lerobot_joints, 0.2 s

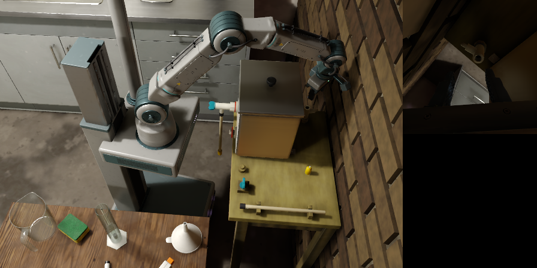R joints -15 35 4 79 10 64 48, 609 226 1026, -3 20 -98, -56 -81 -15, 46. Torso joints 514. Base. Camera 453 -790 2021, -16 58 -80, 97 25 -2
{"j1.pos": -15.5, "j2.pos": 35.2, "j3.pos": 4.0, "j4.pos": 79.0, "j5.pos": 10.2, "j6.pos": 64.2, "j7.pos": 48.3, "grip.pos": 42, "t1.pos": 513.5, "forward.pos": 0.0, "left.pos": 0.0, "turn_left.pos": 0.0}

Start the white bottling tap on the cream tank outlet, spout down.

{"j1.pos": -17.8, "j2.pos": 37.6, "j3.pos": 1.3, "j4.pos": 80.0, "j5.pos": 11.2, "j6.pos": 64.3, "j7.pos": 59.0, "grip.pos": 42, "t1.pos": 513.6, "forward.pos": -0.1, "left.pos": 0.0, "turn_left.pos": 0.0}
